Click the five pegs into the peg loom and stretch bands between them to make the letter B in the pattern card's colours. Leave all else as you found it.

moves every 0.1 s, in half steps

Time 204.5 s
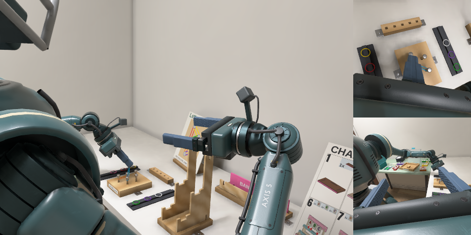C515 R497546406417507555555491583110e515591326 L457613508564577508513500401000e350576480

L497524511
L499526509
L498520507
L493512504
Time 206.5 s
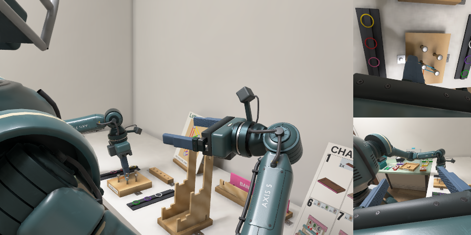C515 R497547406417507555555491583110e515591326 L453621509521598502552491415000e371581484

L497502505478390499500e510526486
L497502503478390499500
L499502503478392499510
L499500503478392499509
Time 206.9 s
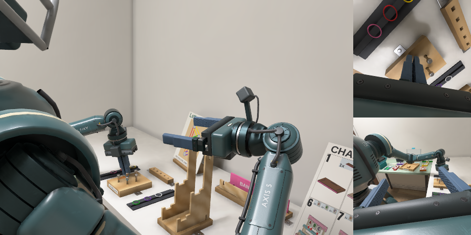C515 R497546406417507555555491583110e515591326 L452622509521598502596479480008e372586481

L500500506480398498500
L499500515487434500500
L497500528496474501516
L496498533
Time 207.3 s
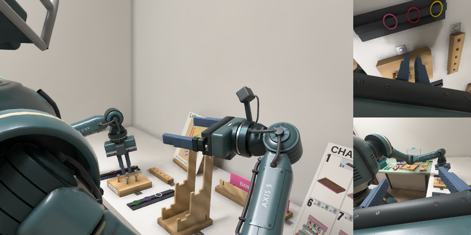C515 R497547406417507555555491583110e515591326 L452622513521598503596479520017e374588480

L496500527
L498500513
hold
hold
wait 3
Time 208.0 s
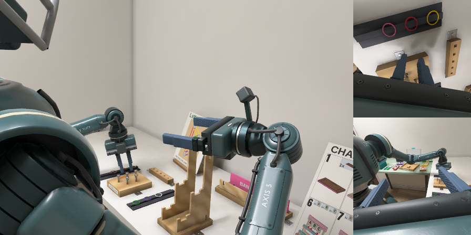C515 R497547406417507555555491583110e515591326 L452622516521598503596479520024e375587481

hold
hold
L500484500
L501468496500502500500
L502456480505512503500e506494506
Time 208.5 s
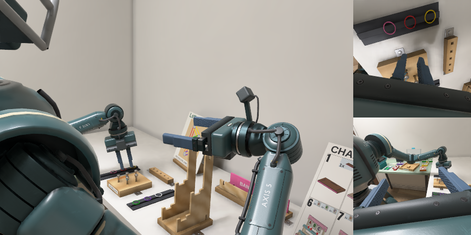C515 R497547406417507555555491583110e515591326 L452617515521598503596479518024e375586482

L504456461511524507485
L507474434516540509500
L511496412523552511500e491492503
L513508401527558510500e487490504
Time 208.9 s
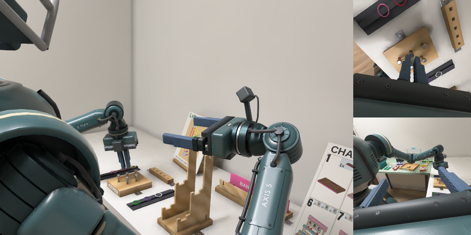C515 R497546406417507555555491583110e515591326 L454613500516598512598486485008e375585482

L515508400527560506500e494496502
L517508399528560501500e503506497
L519508399527558499500
L518506410524550496500
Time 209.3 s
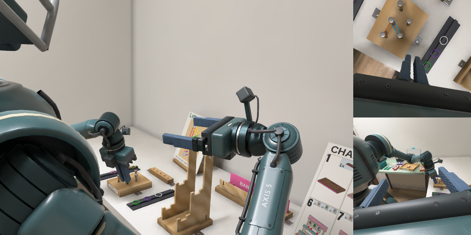C515 R497547406417507555555491583110e515591326 L457615478523594525582496443008e375586482

L516504423521542495500
L511502444515532495500
L508502466508520497500
L503502484502508499500
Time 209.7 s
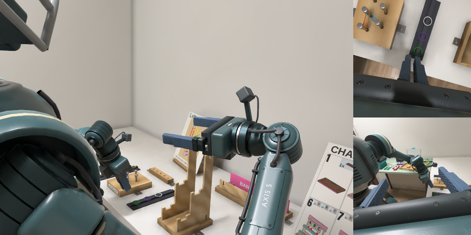C515 R497546406417507555555491583110e515591326 L459615468530591529569500428008e377588481

hold
hold
L500500500
L503502501
L508510506
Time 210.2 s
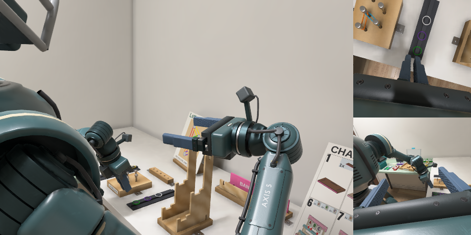C515 R497547406417507555555491583110e515591326 L460615468531591529568500427008e377588481

L515520512
L523532520
L531540523
L523540518
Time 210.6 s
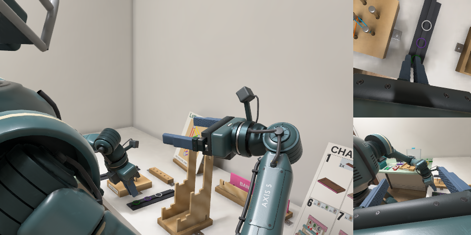C515 R497547406417507555555491583110e515591326 L465623472530591529568500427008e379590480

L511532509
L503522503
L502516499
hold
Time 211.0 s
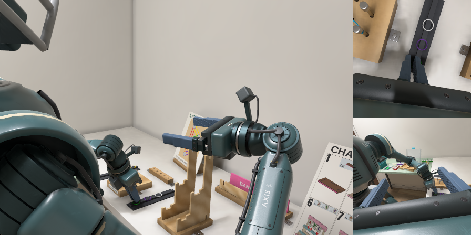C515 R497546406417507555555491583110e515591326 L466627472531591529568500427008e379591479

hold
L500506500500502500500
hold
L500506500500500500500
hold
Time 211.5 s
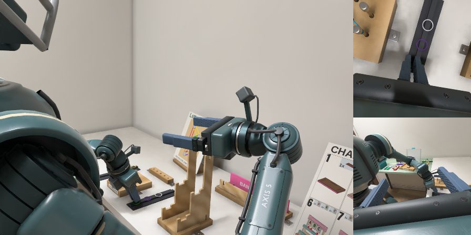C515 R497547406417507555555491583110e515591326 L466627472531590529568500427008e378591479

L500504500
L500502500500500500492
hold
hold
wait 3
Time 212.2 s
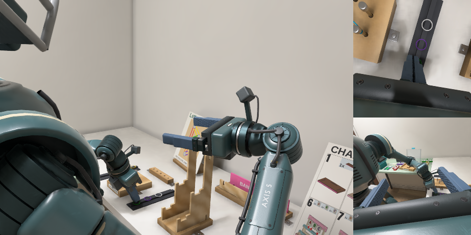C515 R497547406417507555555491583110e515591326 L467627472532590529568500426000e378591479

L499502503
hold
hold
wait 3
L501498502
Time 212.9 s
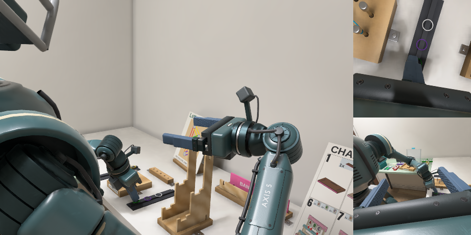C515 R497546406417507555555491583110e515591326 L466627472532590529568500427000e378591479

L500488500
L502474499500498500500
L502454506500492500500
L504438518500486500500
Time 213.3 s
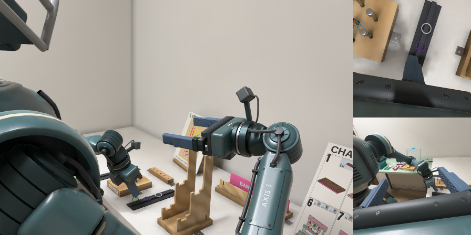C515 R497546406417507555555491583110e515591326 L466621473531590530570500428000e380590480

L505434540500476500500e528460526
L506442561501468502500e525440538
L508464580501464502500e518450530
L510486587500466500500
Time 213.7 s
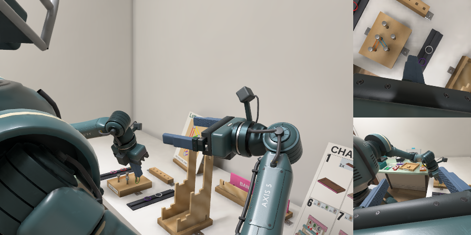C515 R497546406417507555555491583110e515591326 L467610483524590535582500442000e386581486

L510502585500468500500
L509514571500474500500
L506524542500484500500
L501528516
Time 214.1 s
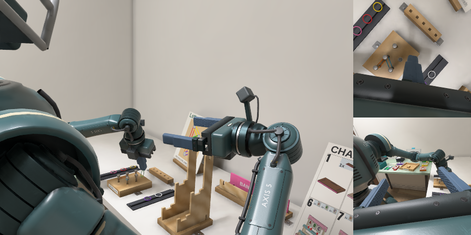C515 R497547406417507555555491583110e515591326 L469612500516591539592500462000e388580486

L499520503
L500508500
hold
hold
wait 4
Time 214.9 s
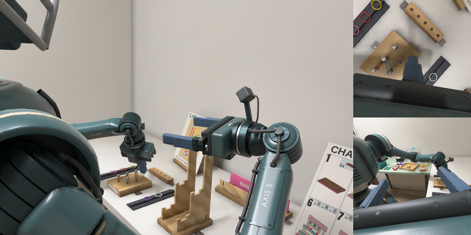C515 R497547406417507555555491583110e515591326 L469614500516591539593500462000e387581485

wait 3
L492500501
L484500501
L480502503
L480502504
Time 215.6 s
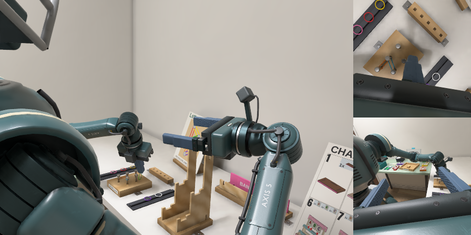C515 R497546406417507555555491583110e515591326 L467614500516591539593500462000e384580486

L482502508
L484502508
L484504508
L486506509
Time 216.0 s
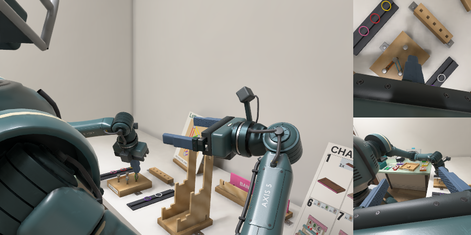C515 R497547406417507555555491583110e515591326 L463615502516591539593500462000e380579486

L486504509
L485502507
L485500507
L484498508
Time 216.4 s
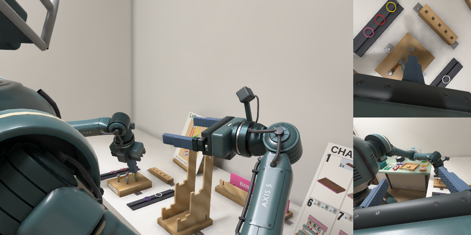C515 R497547406417507555555491583110e515591326 L460616504516591539593500462000e377578486

L480496509
L479494511
L475490515
L475488515
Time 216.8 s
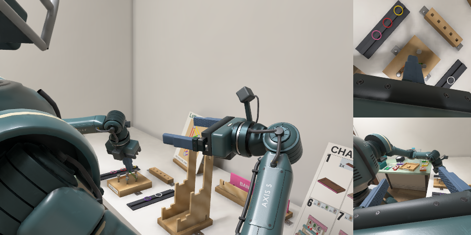C515 R498547406417507555555491583110e515591326 L455614506516591539592500462000e372576487

L475490513
L479492511
hold
L493496504
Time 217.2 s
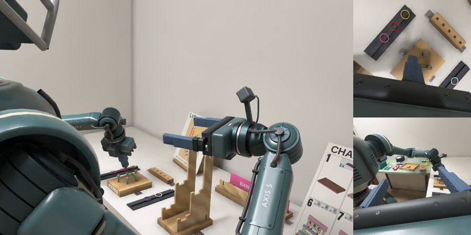C515 R498547406417507555555491583110e515591326 L452613508517591539592500462000e368574487

hold
hold
hold
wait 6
L495514504
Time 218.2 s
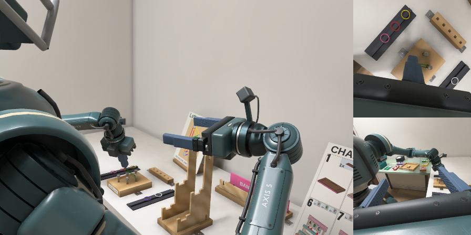C515 R498547406417507555555491583110e515591326 L452613508517591539592499462000e368574487

L492526507
L492528507
L494520502
L494512494
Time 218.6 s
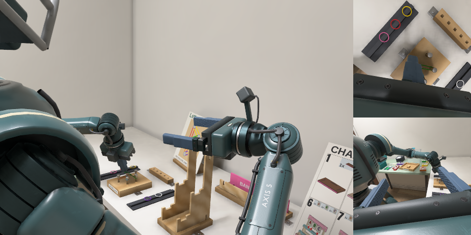C515 R498547406417507555555491583110e515591326 L451618508517591539592499462000e366575487

L490504489
L490490489
L490478489
L488480483
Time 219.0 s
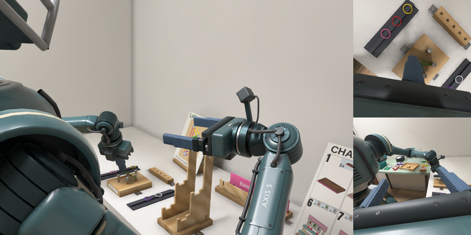C515 R498547406417507555555491583110e515591326 L450615505517591539592499462000e365574487

L487492479499498503500
L488516489489498506500
L489534499479500511500
L494536506471500514500
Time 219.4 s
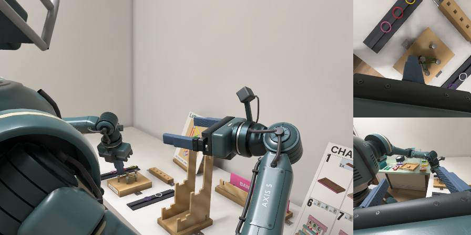C515 R498547406417507555555491583110e515591326 L448618504514594532593499462000e366574486

L497526509473500513500
L496516506482500510500
hold
hold
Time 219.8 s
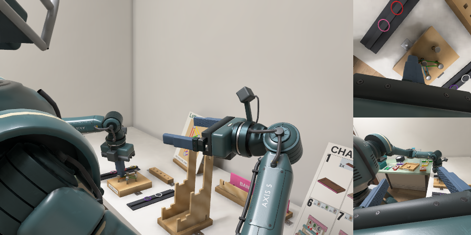C515 R498547406417507555555491583110e515591326 L448621505509598519593499462000e369575487

L496504501496456493500
L496504501493410485500
L496504501492392482500
L496504501492390482500
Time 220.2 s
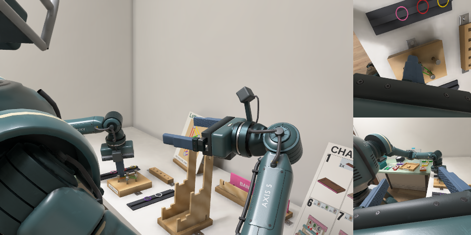C515 R498547406417507555555491583110e515591326 L448621505509598520597487522000e369578485

L496502501491390480500
L496502501491390480510
L496502501491390480509
L496502501492398482500
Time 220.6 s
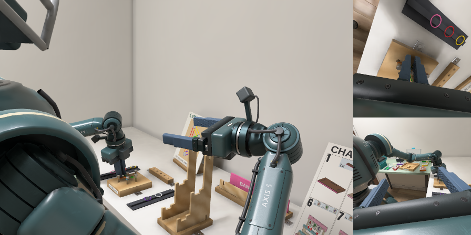C515 R497547406417507555555491583110e515591326 L448622505509598519548479585008e370584482

L485502507494436489500
L474502511497474499516
L468502513501494502500
L476500510
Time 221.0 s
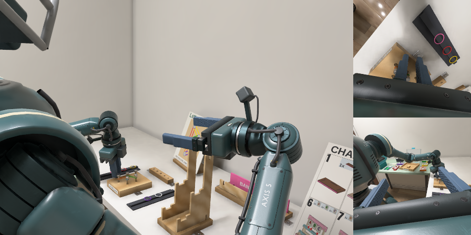C515 R497546406417507555555491583110e515591326 L443622507508598520530479593022e367585481

L487498504
L496500501
hold
hold
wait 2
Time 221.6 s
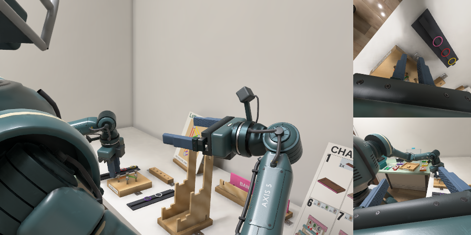C515 R497547406417507555555491583110e515591326 L442622507508598520530479593024e366584481

L499484498
L497466499500502500500
L497456505499518503500
L497460509500538506485
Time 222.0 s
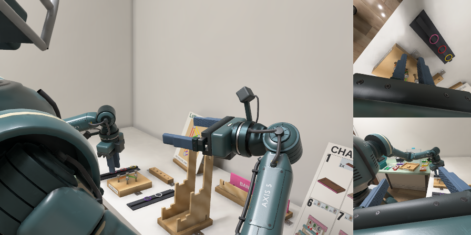C515 R497546406417507555555491583110e515591326 L442616508508598519536479591024e366582483

L498474518501554508500
L496492520501562510500
L495500523504566511500
L498502524504568511500
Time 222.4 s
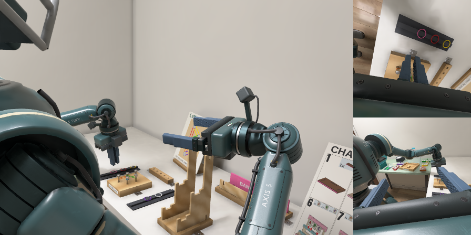C515 R497547406417507555555491583110e515591326 L441613512509598517573482567008e365577485

L498504524505568509500
L498504524507566508500
L498502524509566508500
L498502524508568506500
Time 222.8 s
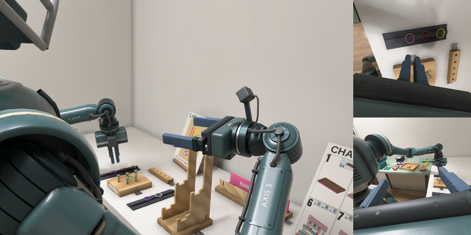C515 R497547406417507555555491583110e515591326 L441613517510598517596486523008e364573486

L498504524508568506500
L498504524510566505500
L499502523511566503500
L499502523511568501500
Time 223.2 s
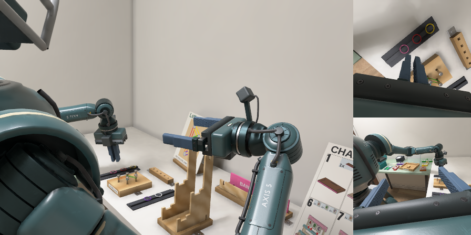C515 R497547406417507555555491583110e515591326 L440614522515597517596490473008e361570487

L499502523511568501500
L501502523512568498500
L501502523511568496500
L499502523511566494500
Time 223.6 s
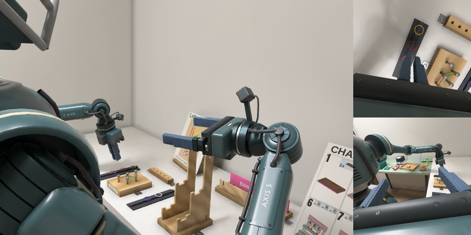C515 R497547406417507555555491583110e515591326 L440614527525596515570493429008e358567487

L499502522509566495500
L499502522508568493500
L501502521508568491500
L500502519508566491500
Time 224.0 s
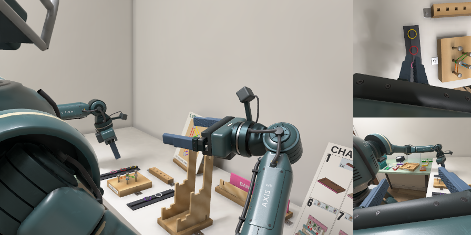C515 R497547406417507555555491583110e515591326 L440615532535593506527496404008e358567487

L499502517508564491500
L499502517506558492500
L500500513504544492500
L501500508501530496500
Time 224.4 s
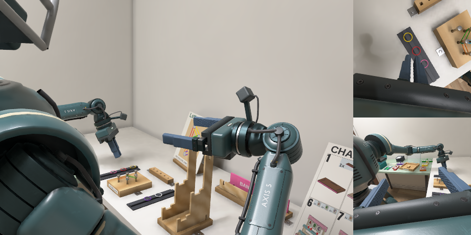C515 R497547406417507555555491583110e515591326 L440615535541591494486500401008e362568488

L499500504501516497500
hold
hold
hold
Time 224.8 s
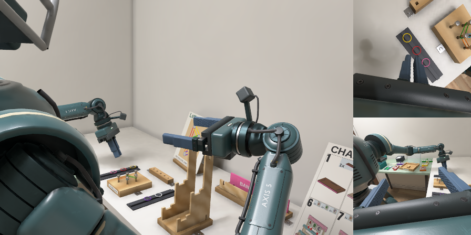C515 R497547406417507555555491583110e515591326 L440615536542590491479500402008e363569488

L509508497
L520520496
L531534492
L537540490
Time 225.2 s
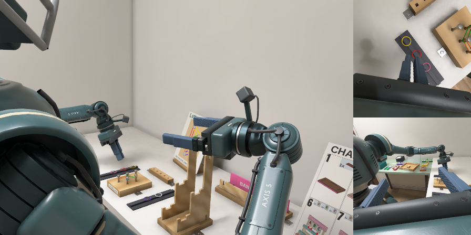C515 R497547406417507555555491583110e515591326 L444619535542590491479500402008e366571488

L529538492
L516532497
L506524498
L500516500
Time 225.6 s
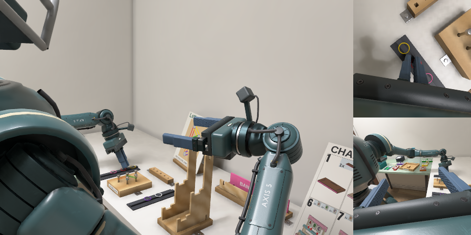C515 R497547406417507555555491583110e515591326 L448626534542591491479500402008e370574487

L499508498
hold
hold
L500504500
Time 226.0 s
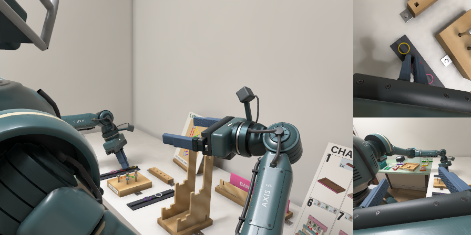C515 R497546406417507555555491583110e515591326 L448626534542590492479501402008e369574487

L500502500499502503492
L499500498
L500500500500500500500
hold
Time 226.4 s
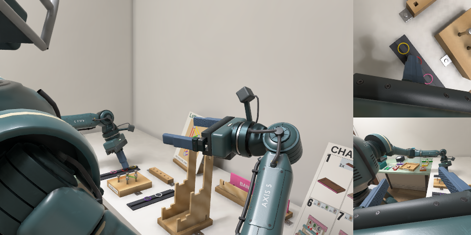C515 R497547406417507555555491583110e515591326 L448626533541591491479500402000e370574487

hold
hold
L499486498
L499470496500502500500
L501452489500512500500
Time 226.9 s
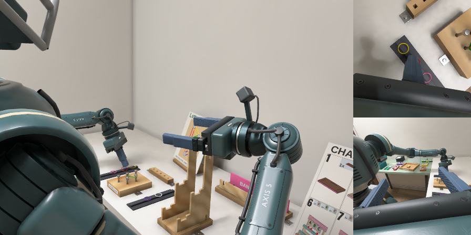C515 R497547406417507555555491583110e515591326 L448624533541591491479500402000e369573488

L501440478500524500500
L501438466500534500500
L502448455500538500500
L502466444498538501500
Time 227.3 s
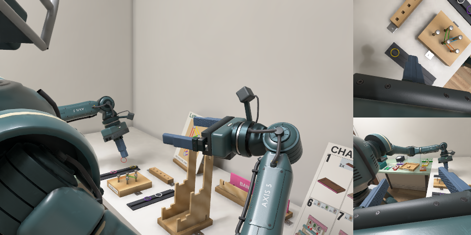C515 R497546406417507555555491583110e515591326 L448611526538591482457501410000e368569489

L500482437498538501500
L500494432500538500500e494510496
L502500430500538500500e496512495
L501506428498538501500
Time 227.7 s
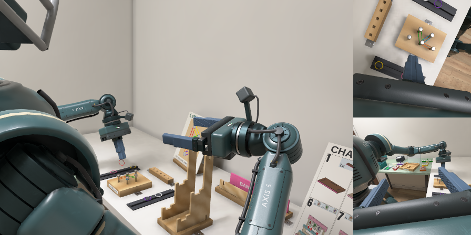C515 R497547406417507555555491583110e515591326 L448609512532591473433501425000e367570489

L499508435498534501500
L501520458498522501500
L500530481500512500500
L501522496
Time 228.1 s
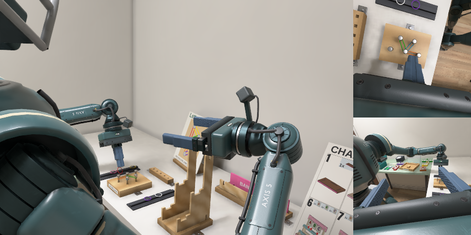C515 R497546406417507555555491583110e515591326 L448613502526591467421500439000e367572488

L500508500
hold
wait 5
L506500494
L514500485
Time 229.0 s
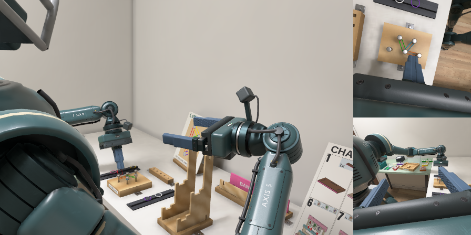C515 R497547406417507555555491583110e515591326 L449614502526591467421500439000e367572488

L518500479
L519500481
L517502494
L517504507
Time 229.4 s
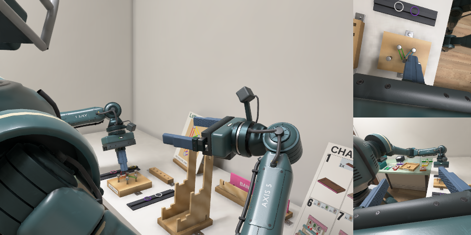C515 R497547406417507555555491583110e515591326 L453614499526591467421500439000e370574488

L516504511
L515502512
L514502510
L515502508
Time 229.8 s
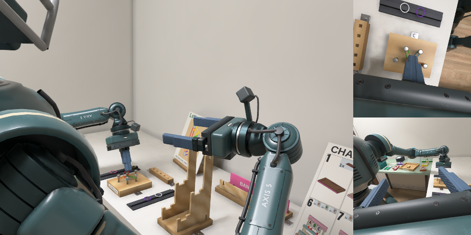C515 R497546406417507555555491583110e515591326 L456615501526591467421500439000e374575488

L513504508
L514506510
L515502512
L518498515
